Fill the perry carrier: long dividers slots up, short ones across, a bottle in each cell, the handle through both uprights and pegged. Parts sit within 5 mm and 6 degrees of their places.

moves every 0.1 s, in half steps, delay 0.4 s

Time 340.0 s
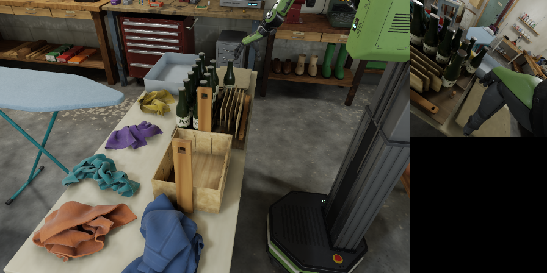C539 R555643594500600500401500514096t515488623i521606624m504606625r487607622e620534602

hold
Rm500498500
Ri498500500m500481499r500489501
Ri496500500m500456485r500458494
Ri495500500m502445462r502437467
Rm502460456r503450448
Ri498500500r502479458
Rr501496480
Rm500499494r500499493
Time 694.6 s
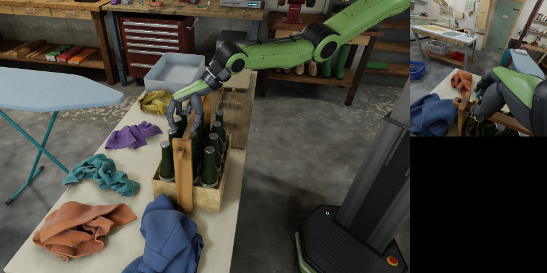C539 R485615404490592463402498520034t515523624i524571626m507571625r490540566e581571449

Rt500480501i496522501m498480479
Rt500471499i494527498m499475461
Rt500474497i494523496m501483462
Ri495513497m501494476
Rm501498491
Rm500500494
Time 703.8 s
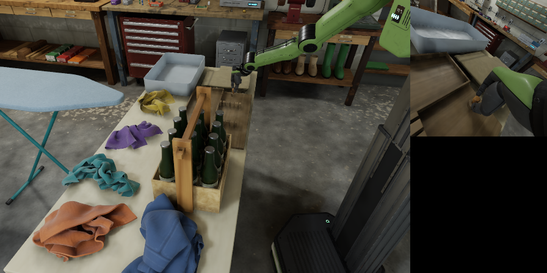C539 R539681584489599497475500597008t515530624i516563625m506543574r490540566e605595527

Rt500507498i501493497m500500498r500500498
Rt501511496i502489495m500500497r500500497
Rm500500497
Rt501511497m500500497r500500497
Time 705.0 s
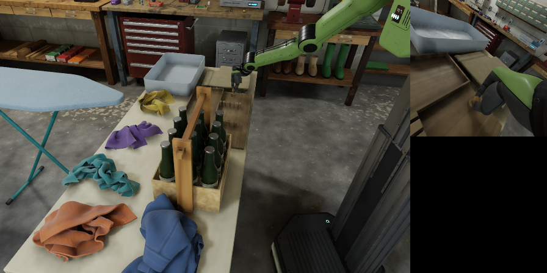C539 R539681584489599497475500597004t515533624i516559625m506544568r490540559e605595527

hold
hold
R500492500500502500500
R500482500500508500500
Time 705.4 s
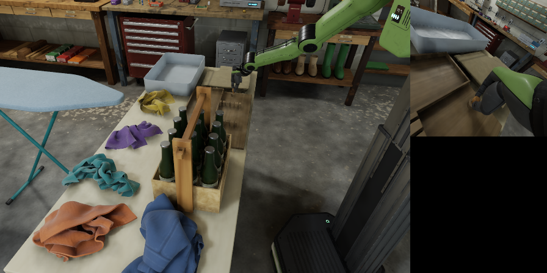C539 R539681584489599497475500597004t515533624i516559625m507544565r490541557e605595527

R500474500500512500500
R498468496500512500500
R489464485500510497500
R479460473498504496500
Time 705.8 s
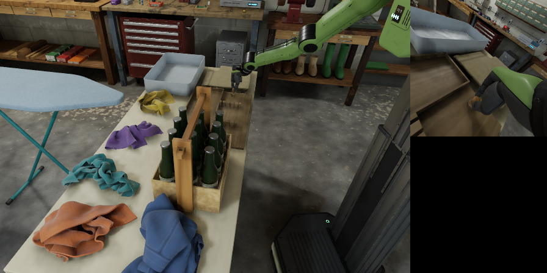C539 R539680584489599497476500597004t515533624i516559625m507544563r490542556e605595527

R465458455500492494500
R454458440500482492500
R449456431500476492500
R446452422498474493500
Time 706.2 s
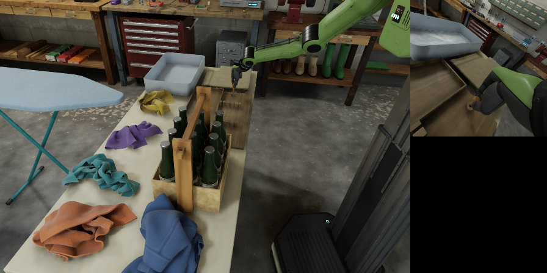C539 R538673582490599498484500599004t515533624i516559625m507544563r490542556e609595529

R449450419498474493500t502510497m500501500r500501499
R450448418498472493500
R453446418498472496500
R454444416499472499500
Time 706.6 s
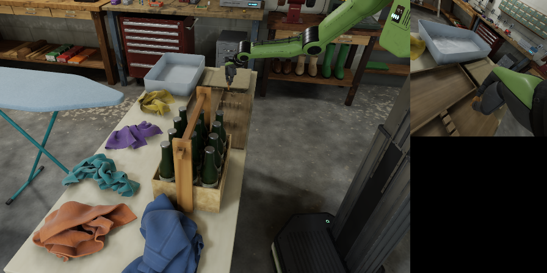C539 R529663570495600497471501596004t515533624i516559625m507544563r490542556e609597527

R459444417499472499500
R460444416499472499500
R463442416499472499500
R464442414497472500500
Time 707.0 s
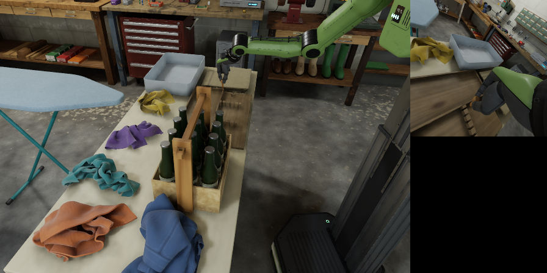C539 R520652553500600496453504588004t516533624i516559625m507545563r490543555e606599522

R467442414499472501500
R468442413499472501500
R471442412497472503500
R472442411497472503500
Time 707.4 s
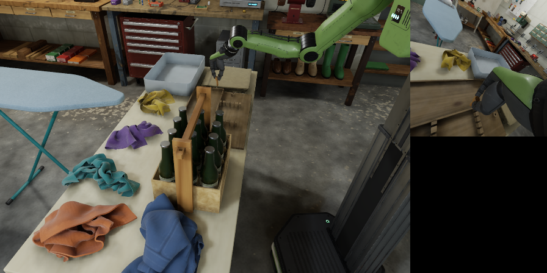C539 R513640535502600496436504577004t516533624i516559625m507545563r490543555e603600517

R475444411499470504500
R475446408497470506500
R478450405497468506500
R481456405496468504500
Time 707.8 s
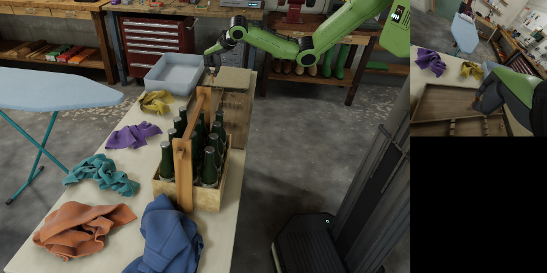C539 R507627517501600494422504562004t516533624i516559625m507545563r490543555e597601509

R484466410497472503500
R487474419497474503500
R490484430497478503500
R494492441496482502500
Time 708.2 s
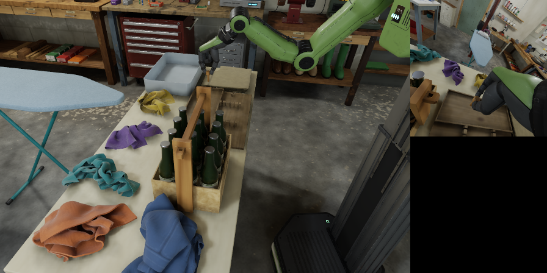C539 R502616498498600493410501543004t516533624i516559625m507545563r490543555e592601499

R495498455497488500500
R497500465497490500500
R497500476499494501500
R499498486499496501500
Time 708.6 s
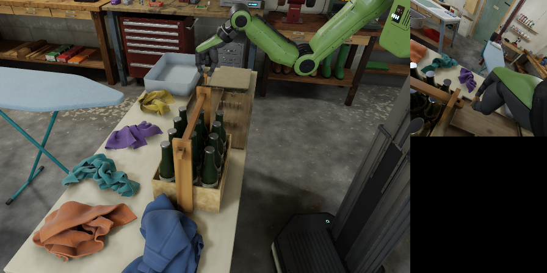C539 R500611482498600491403500526004t516533624i516559625m507545563r490543555e588601488

R501498493
R501500496
hold
hold
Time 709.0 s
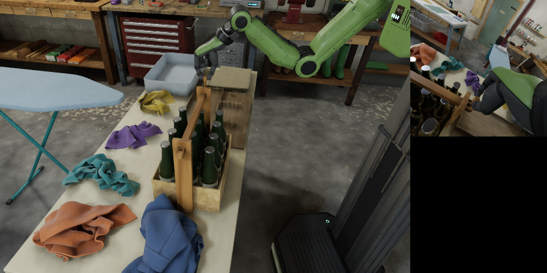C539 R500611476498599490402500520004t516533624i516559625m507545563r490543555e588600483

R497504500
R496508502
R497508500
R500508500
R500506500
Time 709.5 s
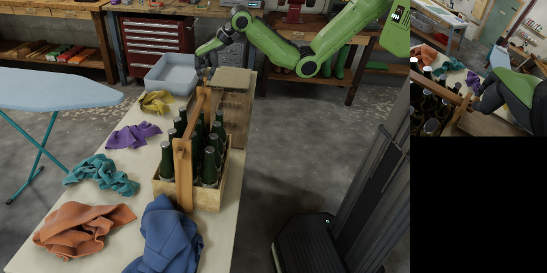C539 R500611475498599489402500519004t516533624i516559625m507545563r490543555e588601483

R500506500
R500506500
R500506500
R500506500
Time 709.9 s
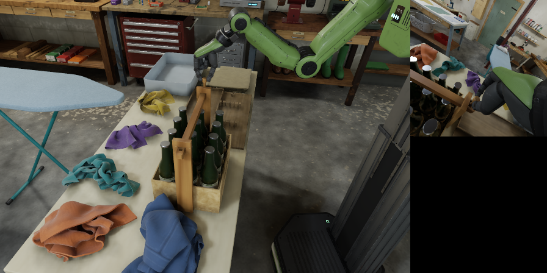C539 R499613475498599489402500519004t516533624i516559625m507545563r490543555e588601483

hold
hold
R500500500
hold
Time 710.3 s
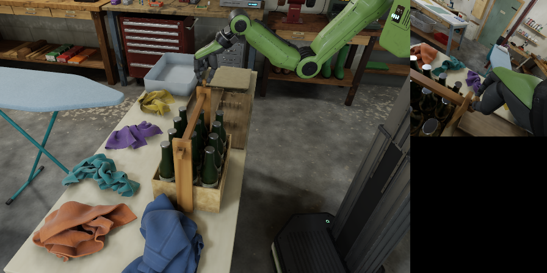C539 R499614475498599489402500519004t516533624i516559625m507545563r490543555e589601483

hold
R501506499
R501512499
R501516499
R500514500
R500516500
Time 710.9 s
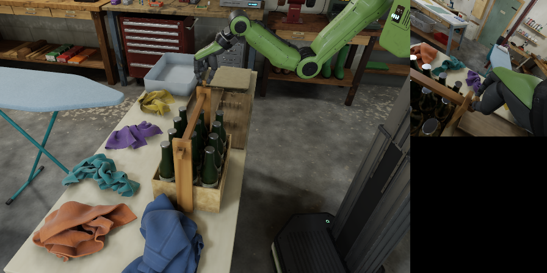C539 R499615475498599489402500519004t516533624i516559625m507545563r490543555e589601483

R500516500t503510497
R500514500
R500510500
R501508499
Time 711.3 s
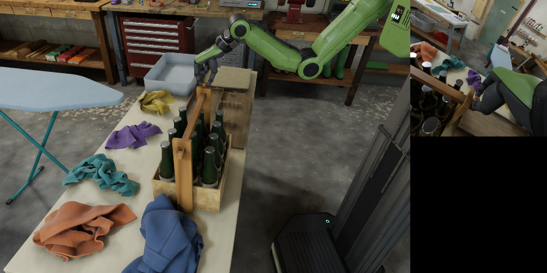C539 R499618475498599489402500519004t516533624i516559625m507545563r490543555e590602483

R501506499
hold
Rt500510497
hold
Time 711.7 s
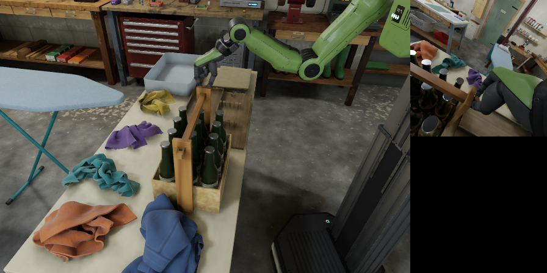C539 R499621475498599489402500519004t517533624i516559625m507545563r490543555e591603483

hold
Rt500505499i500495499
Rt501500500i500499500
Rt500498500i500501500
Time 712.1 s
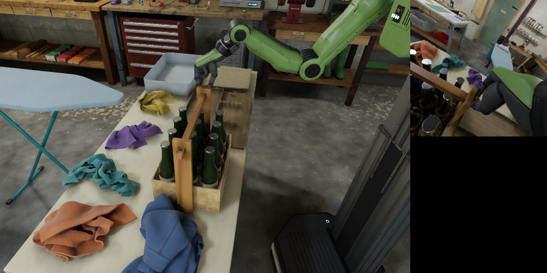C539 R499621475498599489402500519004t517533624i516559625m507545563r490543555e591603483

Rt500497500i500503500
Rt500496500i500504500
Rt500495500i500506500m500500502r500499503
Rt499497500i499505500m500501504r500499505
Rm500499504r500499506
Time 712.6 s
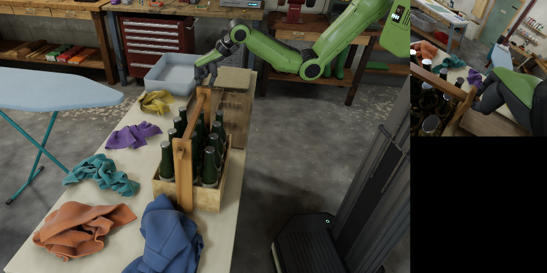C539 R499621475498599489402500519006t517532624i516560626m507545563r490543555e591603483

Rt498500500m500498507r500499505
Rm500499506r500499505
R500494500t499500500m500501504r500499504
R500484500m500500502r500499503
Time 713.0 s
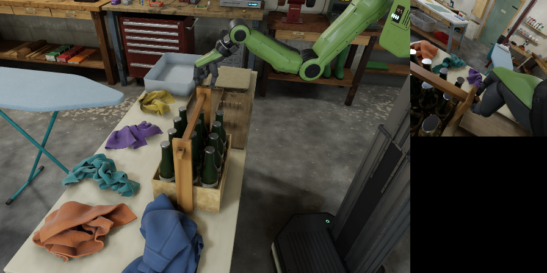C539 R499621475498599489402500519014t517527624i516566626m507545565r490542558e591603483

R500472503m499500502
R500464503
R502474513503500500500
R507496528506502500500m500500501
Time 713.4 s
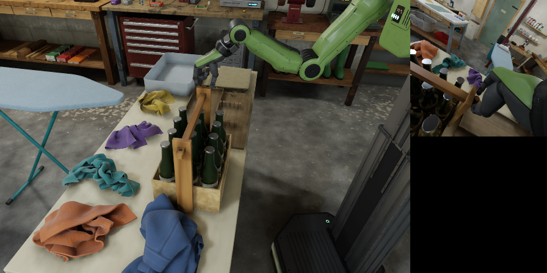C539 R499621475498599489402500519014t515527624i515567626m507544572r490541565e591603483

R512526540508502500500t500498500i500501499
R515552543511500499500
R518572537510498498500i500501500
R521584530510496498500
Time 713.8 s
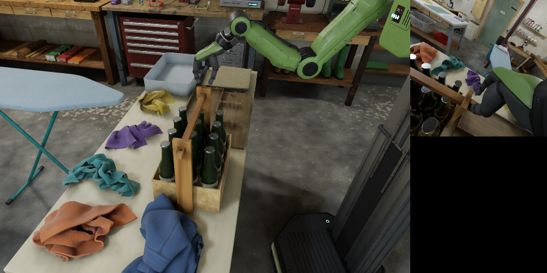C539 R499615476498599490402500519014t515527624i515567626m506544574r490540566e589602483

R524592519508494500500
R528596511507494498500
R529594507504494498500
R530594503504492498500
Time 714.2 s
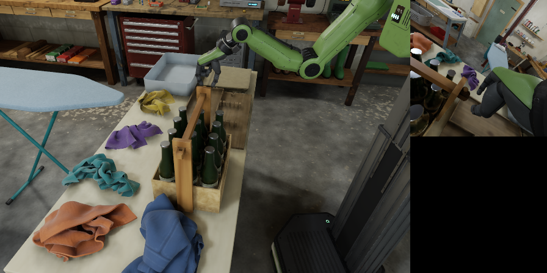C539 R502624485498600497402499520016t515525624i515568625m506544574r490540566e595605488

R531592501504492498500
R533592500504492498500
R532586497503492500500
R530574497503494500500
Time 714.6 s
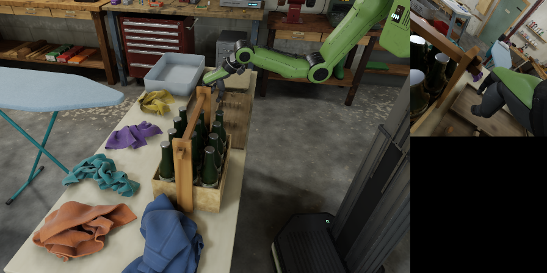C539 R508644488500600501401500515017t515525624i515569626m506544574r490540566e604609490

R525558499501496501500
R520544499501496501500
R514530499
R507518498501498499500
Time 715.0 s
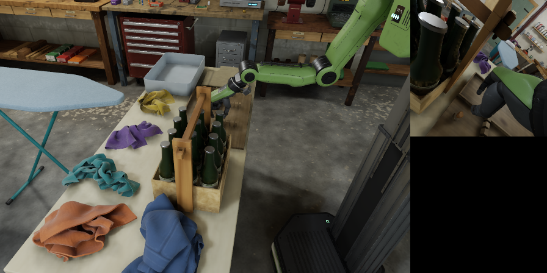C539 R514663488501600504400500509017t515525624i515569626m506544574r490540566e612612489

R504510498
R501502499500500500500
hold
hold
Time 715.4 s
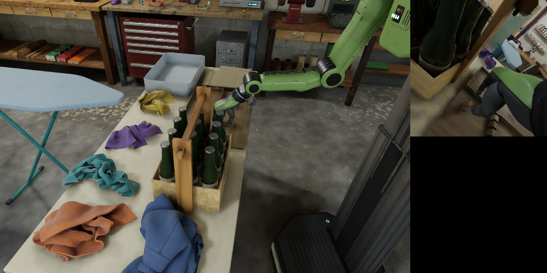C539 R519673488500600505400500506017t515525624i515569626m506544574r490540566e615614489

R500500500
R500504500
R500510500
R500516500
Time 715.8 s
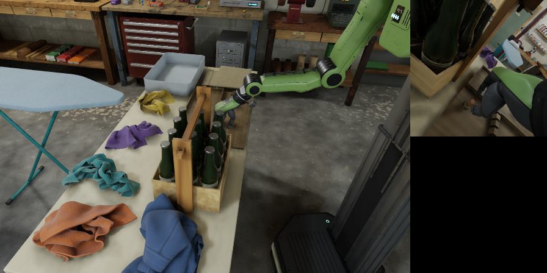C539 R519674488500600505400500506017t515525624i515569626m506544574r490540566e616614489

R499520499
R499520499500498500500
R500518500
R500514500
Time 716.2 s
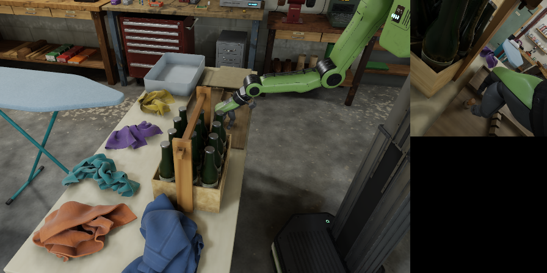C539 R519676488501600505400500506017t515525624i515569626m506544574r490540566e615614489

R500510500
R500506500
hold
hold
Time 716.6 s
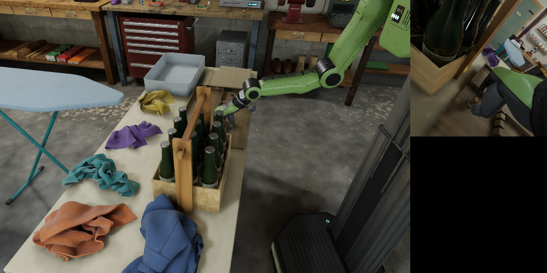C539 R519680488501600505400500505017t515525624i515569626m506544574r490540566e614613488

Rt500504500i500495500
Rt500505500
Ri500494500
Rt500504500i500494500
Rt500503500i500494500
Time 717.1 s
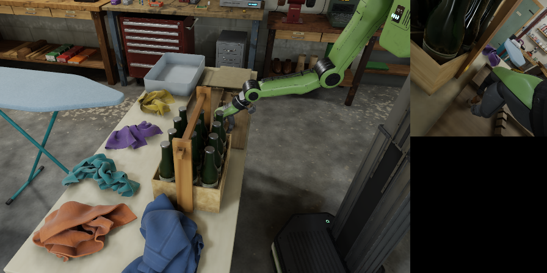C539 R519681488501600505400500505017t515525624i515569626m506544574r490540566e614613488

Rt500503500i501494500
Rt500501500
Rt500503499i501495498m500500499
Rt501508498i501491497m500500497r500500497
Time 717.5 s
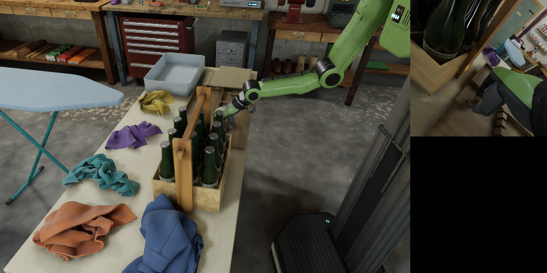C539 R519681488500600505400500505008t515530624i516562626m506544574r490540566e614613488

Rt501512497i501489496
Rm500500497r500500497
Rt501513496i502489496m500500497r500500497
Rm500500497r500500497
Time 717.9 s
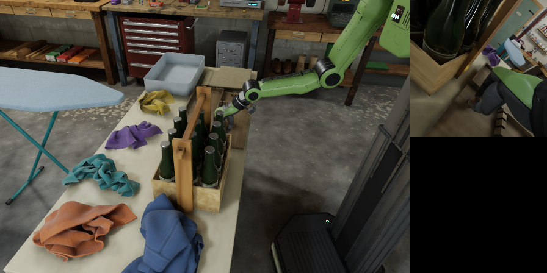C539 R519681488500600505400500505006t515530624i516558626m506544574r490540566e614613488

Rt501512497i502488496m500500497r500500497
hold
R500498500t501511497m500500497r500501497
R500488500
